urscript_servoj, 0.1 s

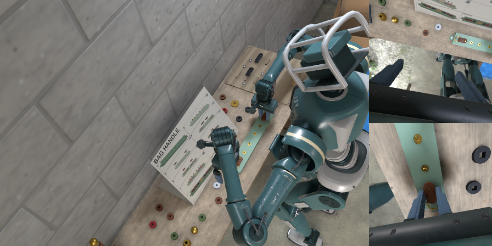R joints 63 33 -90 122 -116 90 -2, 315 -79 28, 0 0 -100, 100 2 0, 23. L joints 118 91 -84 136 -65 113 -130, 250 344 293, 0 0 -100, 0 -100 0, 110. Torso joints 360. Base. Camera -143 828 1493, 44 -39 -81, -83 -53 -19
servoj([1.1050, 0.5677, -1.5631, 2.1241, -2.0304, 1.5675, -0.0313]) # right
rq_move(202) # right
servoj([2.0576, 1.5969, -1.4689, 2.3717, -1.1322, 1.9762, -2.2742]) # left
rq_move(0) # left
set_torso([0.360])
set_base([0.000, 0.000, 0.0000])

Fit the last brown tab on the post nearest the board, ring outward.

servoj([1.0982, 0.5671, -1.5685, 2.1179, -2.0402, 1.5610, -0.0340]) # right
rq_move(255) # right
set_base([0.000, 0.000, -0.0001])
